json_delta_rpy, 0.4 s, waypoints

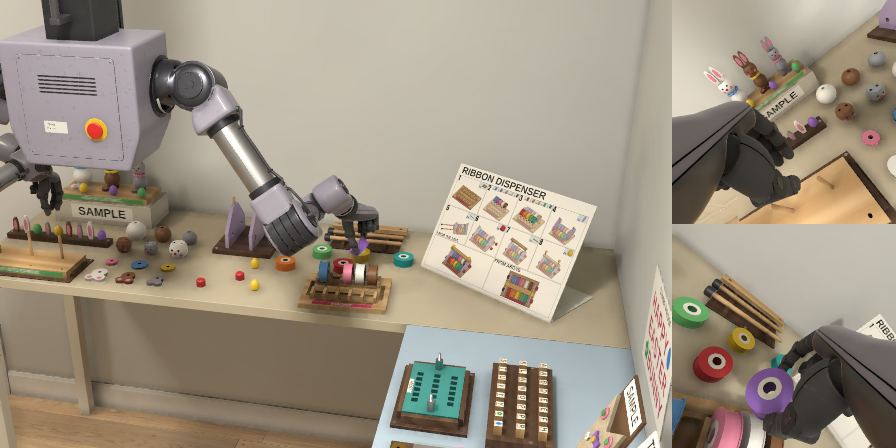R 397 -502 915, 9 -19 -98, 95 -26 13, 31, tips 14 14 124, 23 76 125, 5 45 63, -12 43 56, -28 40 51. L 312 323 975, 0 0 -100, -100 0 0, 20, tips 15 -30 125, 22 -65 126, 5 -64 125, -11 -40 67, -27 -37 59. Base. Camera -1583 -865 1849, 90 19 -40, 21 -98 0

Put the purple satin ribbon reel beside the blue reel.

{"right": {"position": {"x": -28.1, "y": 42.1, "z": 10.5}, "rotation": {"roll": -20.8, "pitch": 8.8, "yaw": 9.1}, "grip": 0.16, "thumb": {"thumb_x": 6.1, "thumb_y": 34.9, "thumb_z": -9.8}, "index": {"index_x": -3.0, "index_y": -33.6, "index_z": -11.1}, "middle": {"middle_x": 0.0, "middle_y": 0.1, "middle_z": 0.0}, "ring": {"ring_x": 0.2, "ring_y": 0.1, "ring_z": 0.0}, "little": {"little_x": 0.2, "little_y": 0.1, "little_z": -0.1}}, "left": {"position": {"x": 0.1, "y": 0.3, "z": 0.1}, "thumb": {"thumb_x": 0.1, "thumb_y": 0.1, "thumb_z": 0.0}, "index": {"index_x": 0.0, "index_y": 0.5, "index_z": 0.2}, "middle": {"middle_x": 0.0, "middle_y": 0.5, "middle_z": 0.2}, "ring": {"ring_x": 0.0, "ring_y": -0.7, "ring_z": -0.5}, "little": {"little_x": 0.3, "little_y": -0.1, "little_z": -0.1}}, "base": {"forward": -0.1, "left": -0.1, "turn_left": 0.0}}
